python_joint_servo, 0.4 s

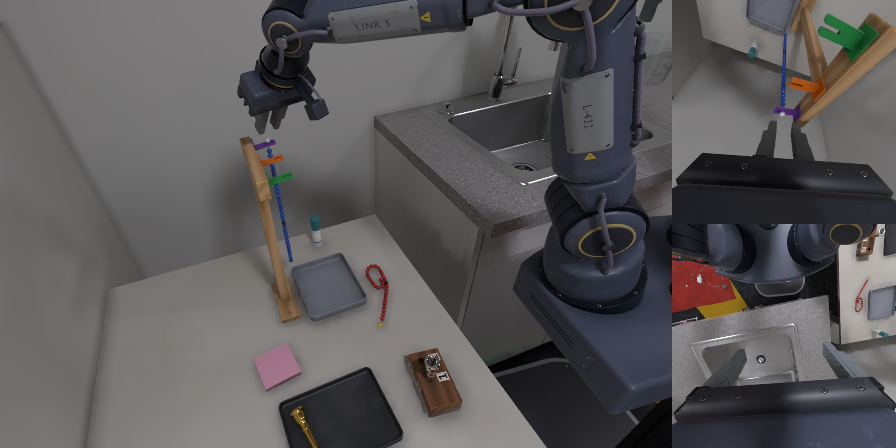R joints -73 23 -27 69 -4 106 46, 308 25 538, 0 0 -100, 0 100 0, 110. L joints 68 3 14 78 8 53 -40, 362 645 427, 52 25 -82, -40 92 3, 20. Torso joints 531. Camera -294 658 717, 76 -14 -64, -23 -97 -7
right.servo_j([-1.275, 0.393, -0.472, 1.203, -0.066, 1.841, 0.801])
right.gripper.move(0.110)
left.servo_j([1.188, 0.061, 0.237, 1.359, 0.141, 0.917, -0.699])
left.gripper.move(0.020)
torso.move(0.531)

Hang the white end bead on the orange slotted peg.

left.servo_j([1.179, 0.083, 0.239, 1.363, 0.129, 0.891, -0.690])
